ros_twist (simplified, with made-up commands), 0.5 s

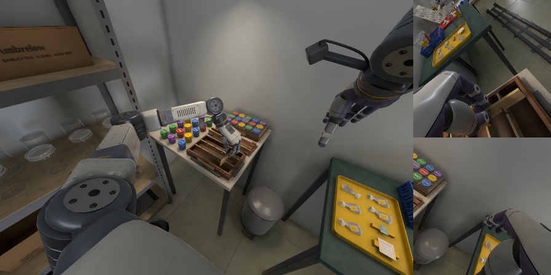R 519 -1 335, 0 0 -100, 100 0 0, 96, tips 15 -12 123, 21 106 124, 4 106 125, -13 107 122, -28 104 102. L 518 256 80, 0 -3 -100, -3 100 -3, 0, tips 15 -42 124, 23 -54 125, 7 -54 125, -10 -41 59, -19 -35 60. Base. Camera 115 54 544, 58 49 -65, 64 -77 0

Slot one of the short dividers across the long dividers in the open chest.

right_twist: {linear: {x: 0.000, y: 0.000, z: 0.000}, angular: {x: 0.00, y: 0.00, z: 0.00}}
right_gripper: {position: 0.096}
right_thumb: {thumb_x: 0.000, thumb_y: 0.000, thumb_z: 0.000}
right_index: {index_x: 0.000, index_y: 0.000, index_z: 0.000}
right_middle: {middle_x: 0.000, middle_y: 0.000, middle_z: 0.000}
right_ring: {ring_x: 0.000, ring_y: 0.000, ring_z: 0.000}
right_little: {little_x: 0.000, little_y: 0.000, little_z: 0.000}
left_twist: {linear: {x: 0.001, y: 0.006, z: -0.014}, angular: {x: -0.12, y: -0.01, z: 0.00}}
left_gripper: {position: 0.000}
left_thumb: {thumb_x: 0.000, thumb_y: 0.000, thumb_z: 0.000}
left_index: {index_x: 0.000, index_y: 0.000, index_z: 0.000}
left_middle: {middle_x: 0.000, middle_y: 0.000, middle_z: 0.000}
left_ring: {ring_x: 0.000, ring_y: 0.000, ring_z: 0.000}
left_little: {little_x: 0.000, little_y: 0.000, little_z: 0.000}
cmd_vel: {linear: {x: 0.000, y: 0.000}, angular: {z: 0.000}}
